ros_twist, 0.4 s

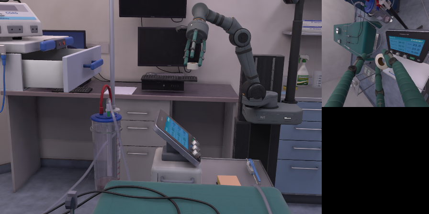R 457 -414 541, 70 -11 -71, -48 -80 -35, 57. Base. Camera 2118 -444 728, -97 -6 -24, -7 100 2

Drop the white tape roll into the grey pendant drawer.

twist: {linear: {x: 0.000, y: 0.000, z: 0.075}, angular: {x: 0.00, y: 0.00, z: 0.00}}
gripper: {position: 0.045}
cmd_vel: {linear: {x: 0.000, y: 0.000}, angular: {z: 0.000}}
